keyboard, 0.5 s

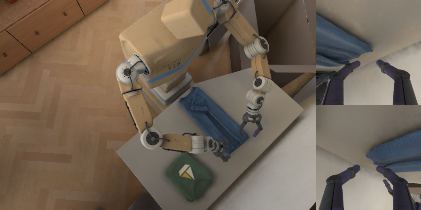R 361 1163 74, 67 73 -10, 1 13 99, 39, tips 0 -28 146, 0 27 146. L 487 1165 162, 8 72 -69, 99 -11 0, 39, tips 0 28 146, 0 -27 147. Base. Camera 1941, -1 96 28, 100 2 0

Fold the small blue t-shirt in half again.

R> d7 f10 s7 i6 e9 l2 L> d4 f8 s2 k1 q5 j6
